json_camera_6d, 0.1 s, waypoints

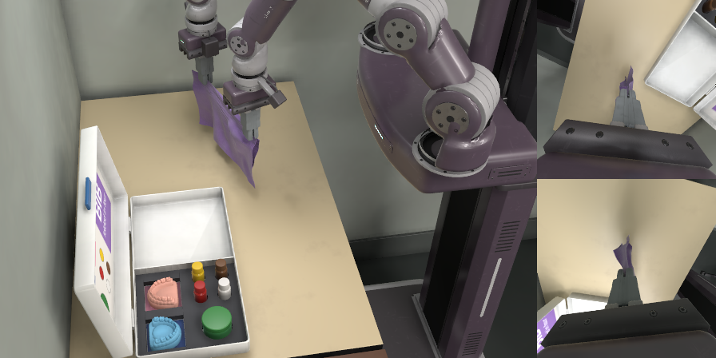R -143 -231 1617, 0 74 67, 85 -35 38, 2. L -37 -98 1468, 0 74 68, -89 31 -34, 2. Base. Camera 1088, 0 -74 -67
{"right": {"position": [-0.143, -0.231, 1.617], "rotation": [-0.520, -0.573, 0.634, 0.854, -0.350, 0.384], "gripper": 0.002}, "left": {"position": [-0.037, -0.098, 1.468], "rotation": [0.458, 0.601, -0.655, -0.889, 0.308, -0.339], "gripper": 0.002}, "base": [0.000, 0.000, 0.000]}

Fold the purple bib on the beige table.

{"right": {"position": [-0.195, -0.206, 1.587], "rotation": [-0.687, -0.490, 0.536, 0.726, -0.458, 0.512], "gripper": 0.005}, "left": {"position": [-0.047, -0.088, 1.458], "rotation": [0.633, 0.518, -0.576, -0.774, 0.421, -0.473], "gripper": 0.000}, "base": [0.000, 0.000, 0.000]}
